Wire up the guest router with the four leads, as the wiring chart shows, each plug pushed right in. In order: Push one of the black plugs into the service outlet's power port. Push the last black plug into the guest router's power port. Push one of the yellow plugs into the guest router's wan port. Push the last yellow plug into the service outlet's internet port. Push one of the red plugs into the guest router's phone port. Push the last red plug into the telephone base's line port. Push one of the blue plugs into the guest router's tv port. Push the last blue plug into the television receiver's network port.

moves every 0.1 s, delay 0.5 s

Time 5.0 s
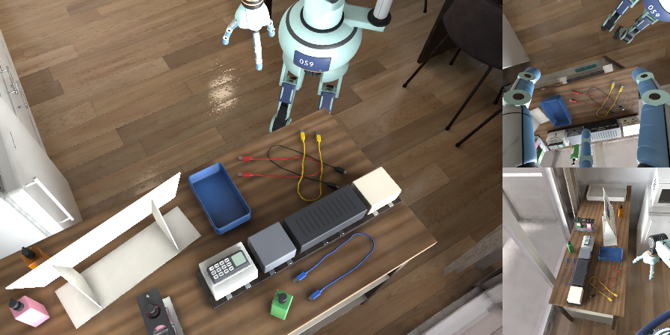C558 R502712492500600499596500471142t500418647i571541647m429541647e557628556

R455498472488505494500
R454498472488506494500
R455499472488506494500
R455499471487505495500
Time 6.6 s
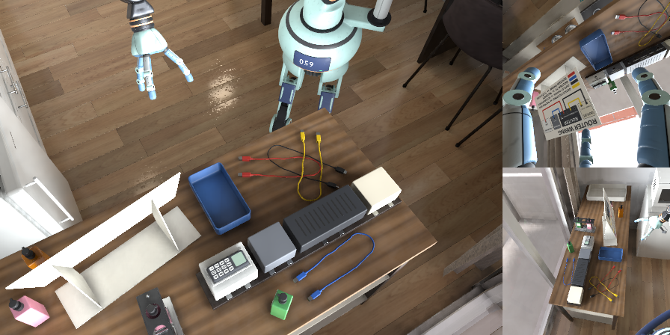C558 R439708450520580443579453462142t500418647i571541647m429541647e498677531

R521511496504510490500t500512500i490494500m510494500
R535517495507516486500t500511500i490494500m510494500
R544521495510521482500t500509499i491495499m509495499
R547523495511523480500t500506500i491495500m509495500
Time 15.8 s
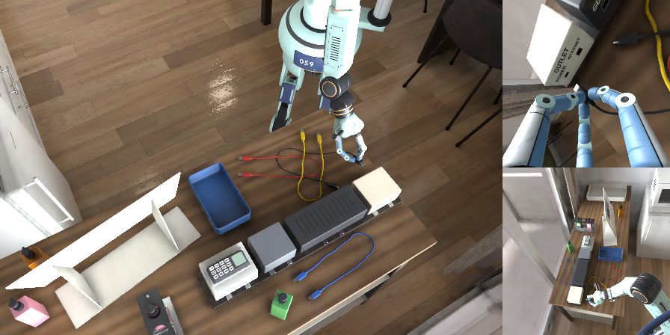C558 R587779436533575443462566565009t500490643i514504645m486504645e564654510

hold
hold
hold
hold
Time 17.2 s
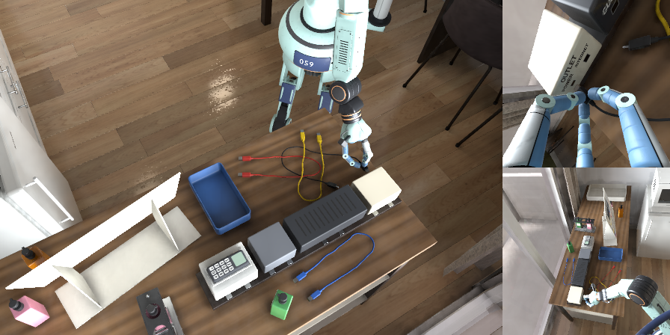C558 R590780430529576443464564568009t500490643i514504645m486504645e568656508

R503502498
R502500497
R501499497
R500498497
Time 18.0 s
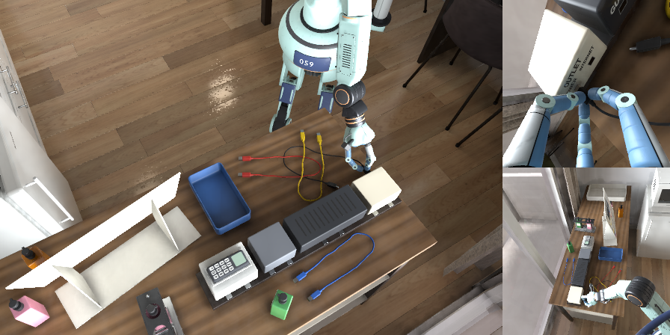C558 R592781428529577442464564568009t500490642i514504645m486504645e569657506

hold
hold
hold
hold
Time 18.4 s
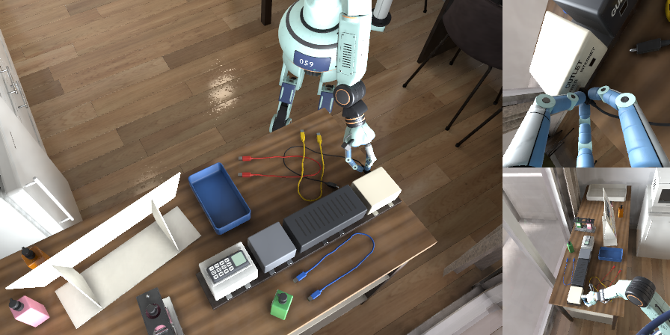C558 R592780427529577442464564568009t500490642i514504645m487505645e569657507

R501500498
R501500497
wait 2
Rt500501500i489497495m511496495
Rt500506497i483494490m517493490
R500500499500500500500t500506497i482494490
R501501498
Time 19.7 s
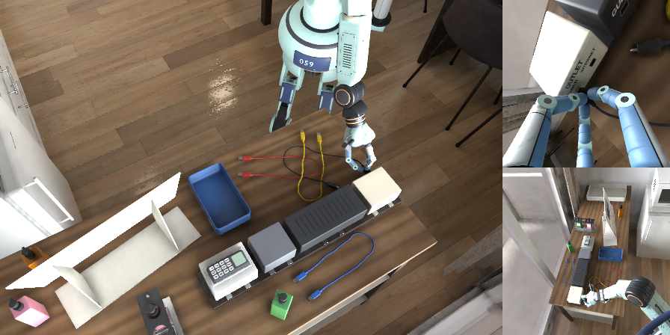C558 R592780427529577442464564568007t500494641i513503644m487504644e569657507

R503502494
R504502494t500501500m517493490
R504502493
R503502493
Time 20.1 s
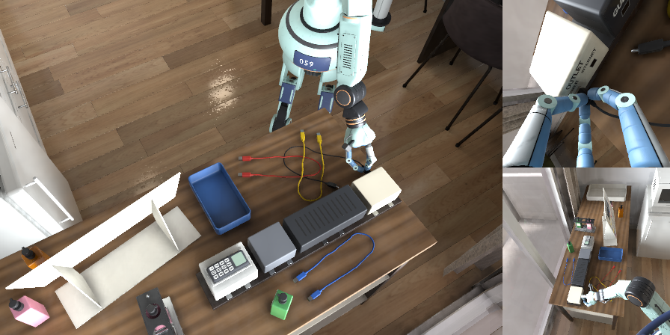C558 R593780427528577443464564568006t500494640i513504645m487505644e569658506

hold
R503501495t500500501i481493489m518492490
hold
hold
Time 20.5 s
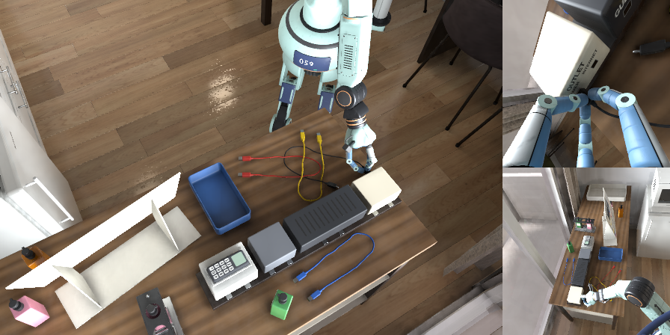C558 R593781426528577442464564568006t500495640i513504645m487505644e570658506

R501501498500500500500i485494491m515493492
R499500502i494498497m506497497
R497499505t500500499i501501500m500501500
R495497508t500500499i500501500
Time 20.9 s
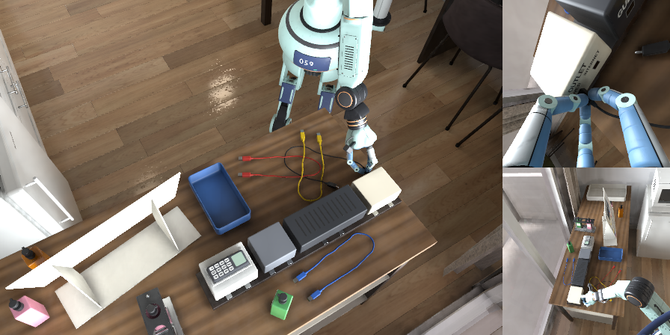C558 R593780425528577443464564568006t500495640i513505645m487506644e570658506

R493488511t500498500i501502500m499503500
R491481510500499500500t500495501i503503500m497503500
R484485503498494498500t500483504i510507501m489507501
R476492495496488496500t500482504i510508501m490507501
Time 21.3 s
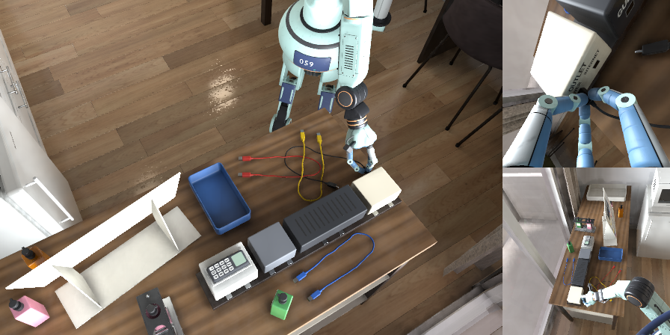C558 R593780426529577443464564568007t500494641i514504645m486504645e570657506

R471499489496484495500t500485504
R471504486497482494500t500491502i504504501m496503501
R471506485498480496500m498502501
R471506485499478498500t500497501
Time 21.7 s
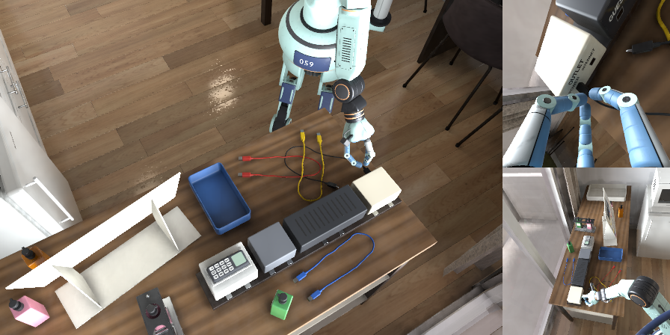C558 R591776430529577443464564568011t500492641i515506645m485507645e568653510

R471505485501476501500
R473506485502476505500
R479511487502480507500
R489516491502486506500
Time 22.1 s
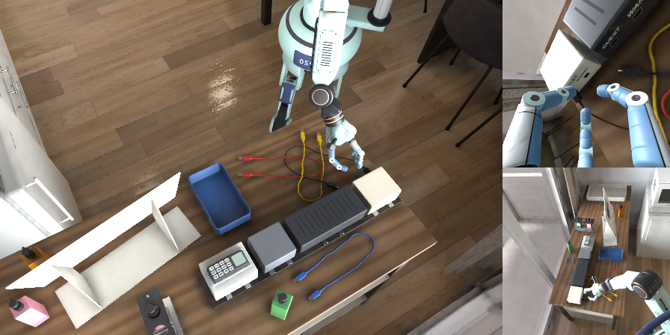C558 R579774426546571447455571555039t500473646i525513646m475513646e557658507

R496518494501493504500
R502516497
R503509499500500500500
R502504500
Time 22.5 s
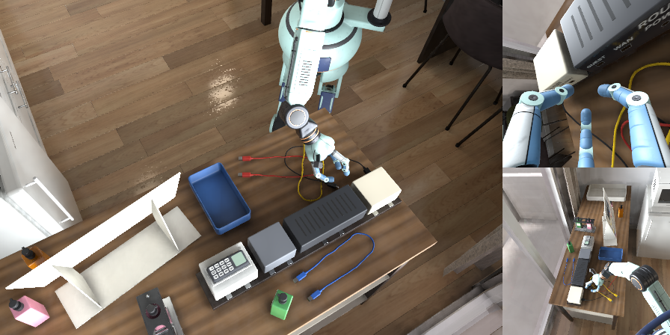C558 R566777419561573469435568534043t500470647i525514646m474515647e546673499

hold
R500500500
hold
hold
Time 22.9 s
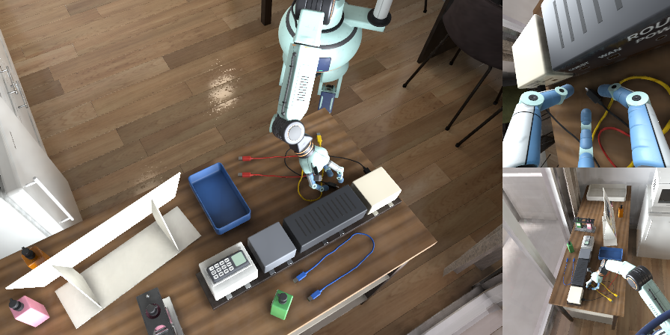C558 R565784417560577476429564529043t500470647i525514646m474515647e545680495

R500501501t500502499i498499499m503499499
R500502502t500506498i493496498m507496498
R499503503500501501500t500505500i496498500m504498500
R499503503m503498501
R500504502t500502501i498499501
R500505501t500501500i498499500m502499500
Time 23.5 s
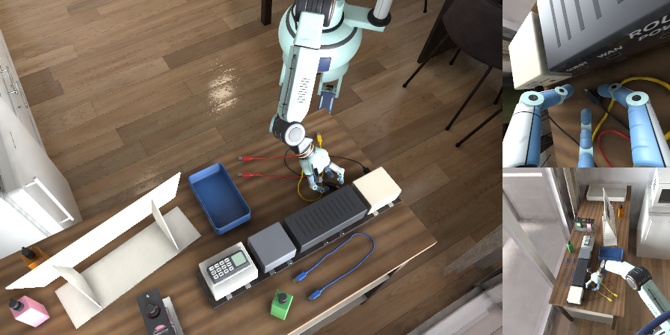C558 R565785417560577476429564529042t500470646i525514646m475515646e545680495

R500504500t500505498i493496497m507496497
R500504500t500502499i498499499m503498499
R500504500t500504499i496497498m505497498
R500503500t500497502i503502502m497502502
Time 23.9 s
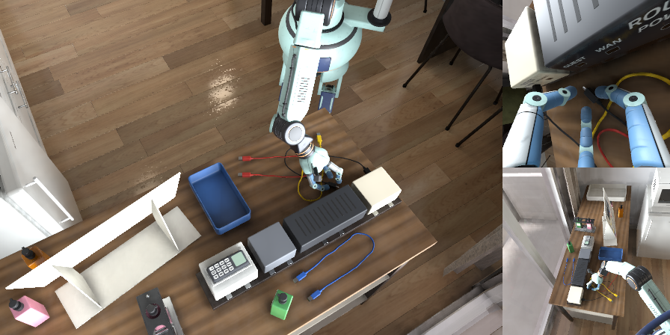C558 R565786418559577476429564529033t500475646i521512646m479512646e545679495

R500502500t500501500i499500500m501499500
R500502500t500498501i503502502m496502502
R500503500
hold
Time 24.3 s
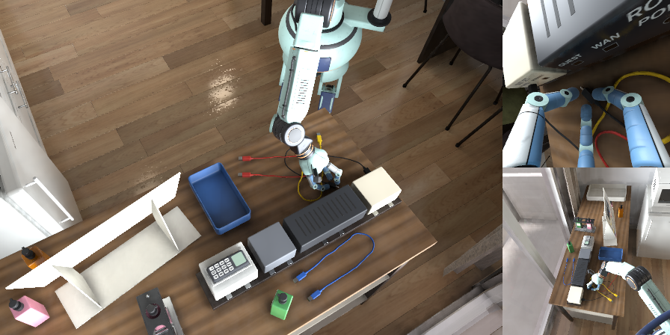C558 R565788419559577476429564529024t500479645i517510645m484509645e545680495

R500502500
R500503500
R500500500i502502501m498502500
hold
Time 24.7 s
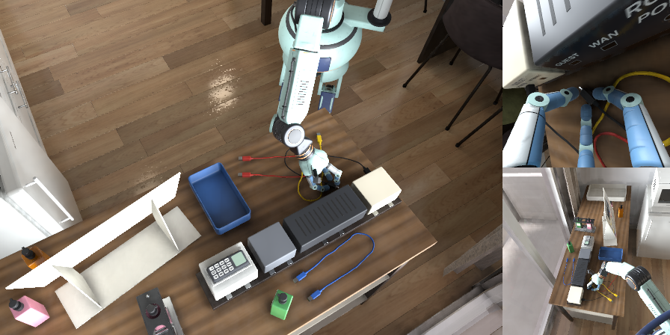C558 R565789418559577476429564529026t500478646i518510646m482510646e545681495

Ri502503501m498503501
hold
Ri502503501m499502501
hold
Rt500505500i497499501m503499501
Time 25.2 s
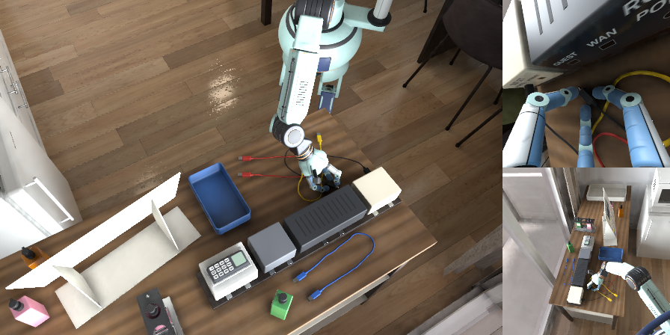C558 R565789419559577476429564530027t500477646i518510646m481510646e545682495

Rm504498500
Rt500505500i496498500m504498500
Ri497498499m503498499
R501501500t500505498i493496497m507496497
Rt500508497i489494495m511494495
R500500500t500505498i493496497m507496497
Rt500504498i491497496m508496496
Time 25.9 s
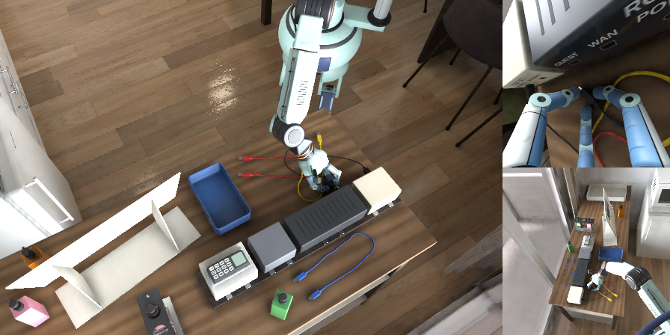C558 R565789419559577476429564529023t500481647i517510647m482510647e545681495

Ri491498496m509497496
Rt500502499
R500501500i491498496
hold
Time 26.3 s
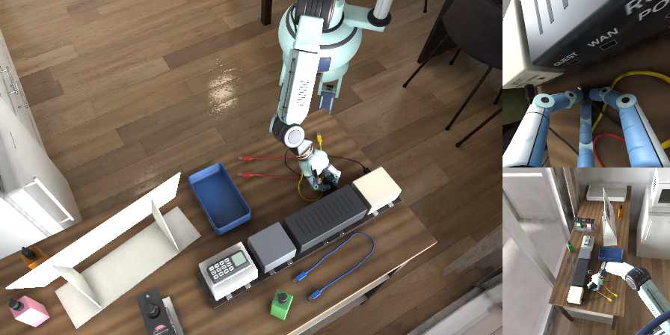C558 R565789419559577476429564530010t500488644i513505645m487506645e545682494

R500500500
hold
hold
hold
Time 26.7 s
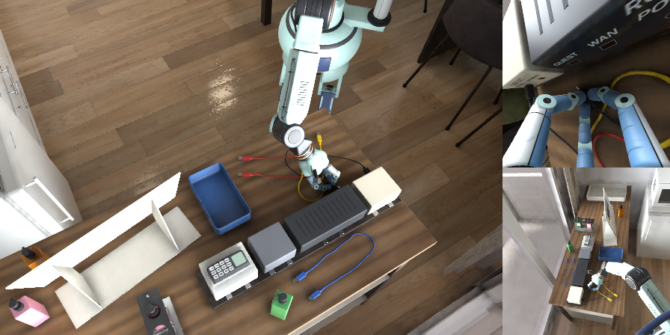C558 R565789418559577476429564529008t500491643i513504645m487504645e545682494

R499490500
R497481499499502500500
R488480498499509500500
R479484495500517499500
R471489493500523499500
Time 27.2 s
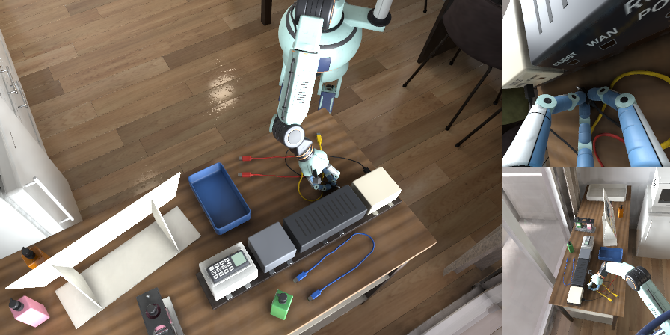C558 R565790419559577476429564530008t500491643i513504645m487504645e545682494

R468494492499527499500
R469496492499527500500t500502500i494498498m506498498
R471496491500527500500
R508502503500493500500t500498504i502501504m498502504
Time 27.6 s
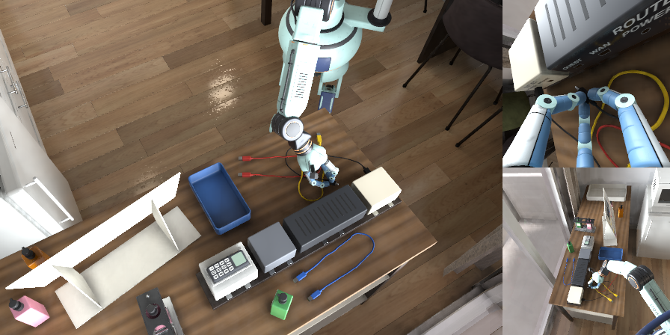C558 R560782417556576467434564538008t500491643i513504645m487504645e544675498

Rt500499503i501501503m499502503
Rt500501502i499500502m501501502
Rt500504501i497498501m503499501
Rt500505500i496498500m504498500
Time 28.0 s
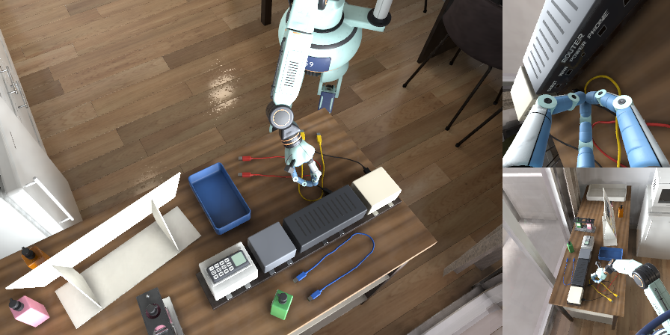C558 R546779413539576448455566561000t500492643i507503643m493503643e542670502

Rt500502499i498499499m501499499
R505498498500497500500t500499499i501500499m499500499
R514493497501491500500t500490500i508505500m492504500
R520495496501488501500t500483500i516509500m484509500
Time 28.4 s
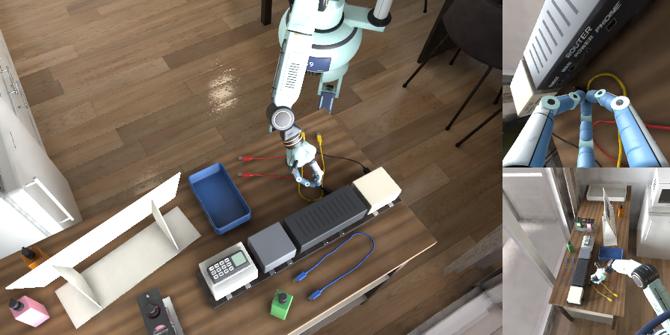C558 R551780415547576454446566553001t500491647i507504647m492505647e542671501

R521502496501488501500t500481500i517510500m483510500
R517509496500491500500
R510513497500495500500
R504511498
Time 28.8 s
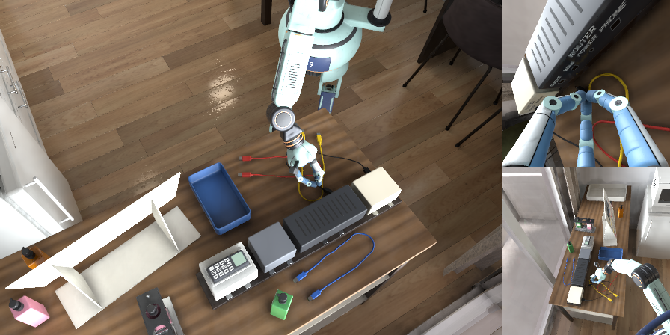C558 R552780414548576456444565551002t500491647i508504647m492505647e542671501

R501507499
hold
hold
hold
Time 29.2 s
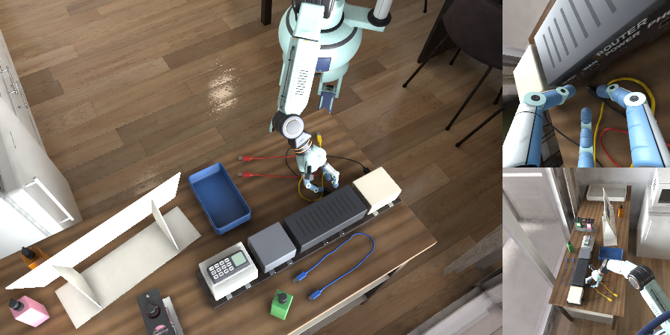C558 R561782413554577465436564542042t500471647i525514647m475515647e545676497

R502502499500501500500t500506500i495497500m504497500
R504504499
R505505499500501500500t500506500i495497500m504497500
R504505498t500501500i499499500m502499500
R503506498t500505498i495497498m505497498
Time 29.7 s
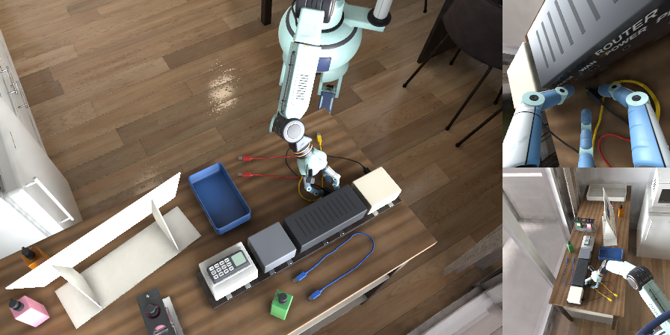C558 R561784413554577465436564542043t500471647i526515647m474515647e545678496

R502507499t500501500i498499500m503499500
R501506500t500504499i495498499m504498499
R500504500t500499501i501500501m500500501
R498503501
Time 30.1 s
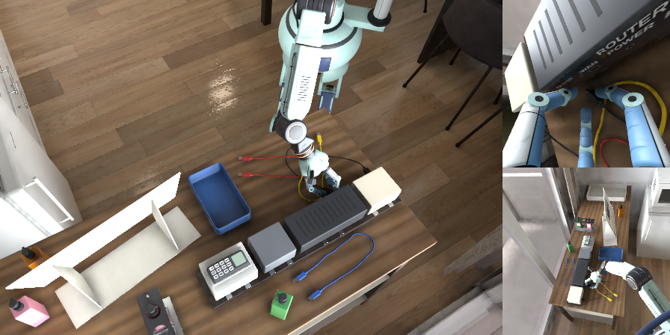C558 R563786412553577464436564542032t500477647i521512647m478512647e546679495

R497502502
R497501502t500499500i501501500
R497501502
hold
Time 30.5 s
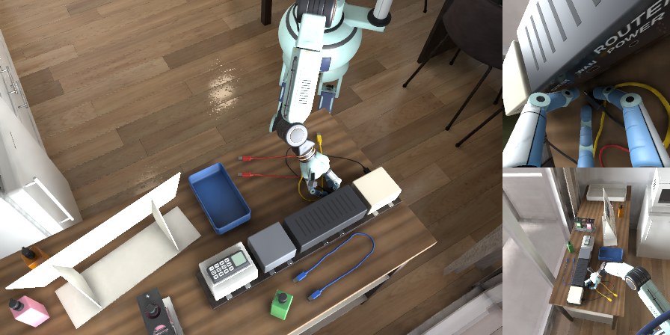C558 R564788412553577464436564543025t500480646i517510646m482510646e546680495

R499501500t500505500i495498500m505498500
R500502500
Rt500505500m505498500
Rt500504498i495498498m505498498
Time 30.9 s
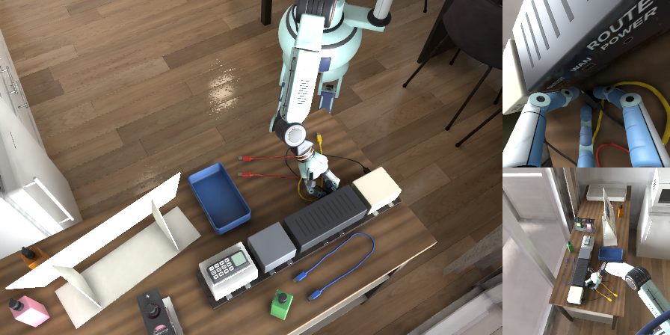C558 R562789412553577464436564542028t500478647i519510647m481511647e545681495

Rt500507497i491496496m509495496
R500501500t500509496i488494494m511494494
hold
Rm510496495
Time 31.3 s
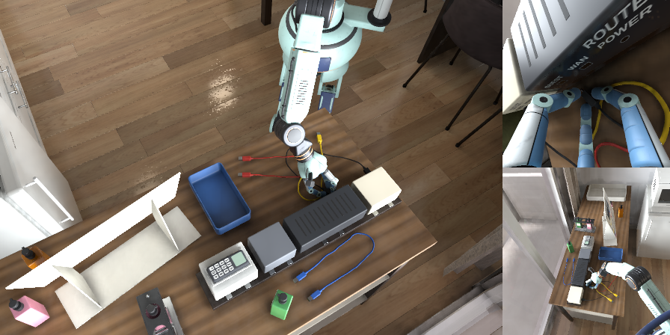C558 R562789412553577464436564542019t500482647i516508647m485509647e545681495

hold
hold
hold
hold
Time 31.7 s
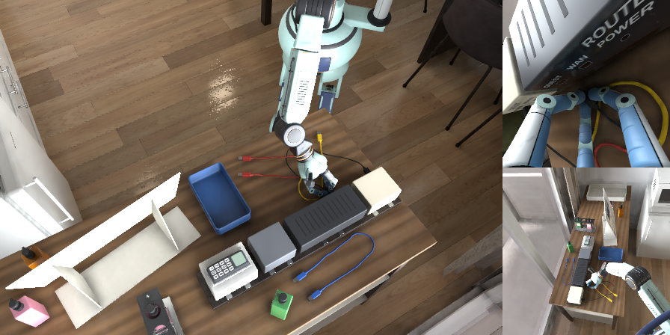C558 R562790412553577464436564542008t500491643i513504645m487505645e545681495

R499490500
R497481500500502500500
R486479500500509500500
R473484500500517499500
R464488499499524499500
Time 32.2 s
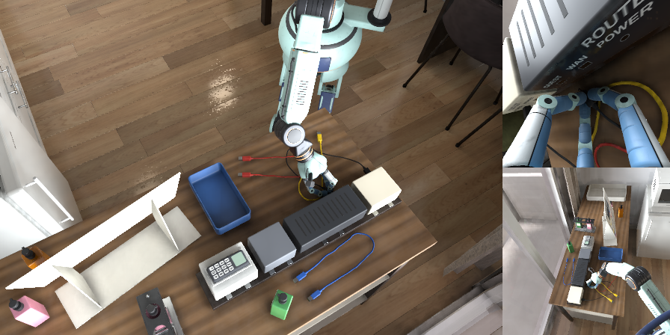C558 R562790412553577464436564543007t500492643i513504645m487505645e545681495

R463492499499526500500
R470495496500522500500
R480498491500515500500
R493501488500508500500
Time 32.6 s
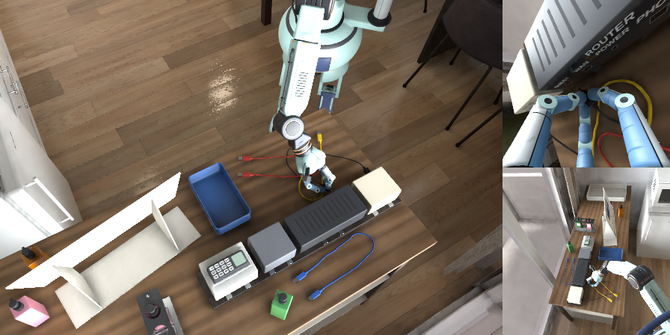C558 R558782412550576459441564548007t500492643i513504645m487504645e545676497

R502502488
R505502491
hold
hold
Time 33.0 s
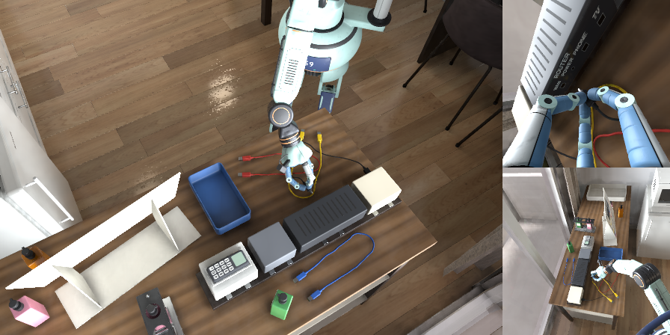C558 R542779410533575444462566565007t500492643i513504645m487504645e542670502

hold
hold
hold
hold
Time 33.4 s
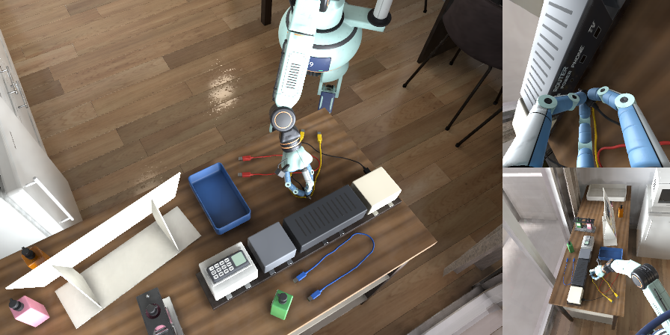C558 R543780406532576443464565567007t500492643i513504645m487504645e543672500

R500500499
R501500496499501501500
R502500495
R503500495
R502500495500501500500
R502500495499501500500
R503500495
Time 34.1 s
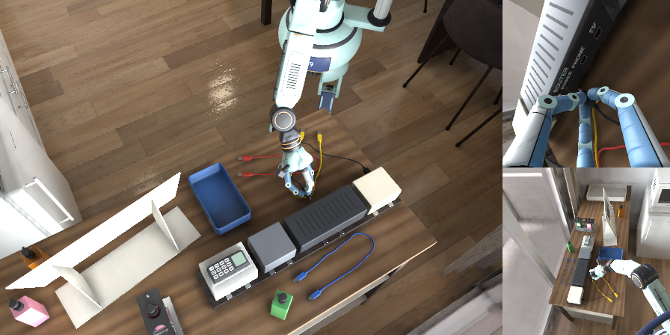C558 R543780406532575443464566566007t500492643i513504645m487504645e543672500

R503500495499501501500
R502500495
R502500496
R502501498
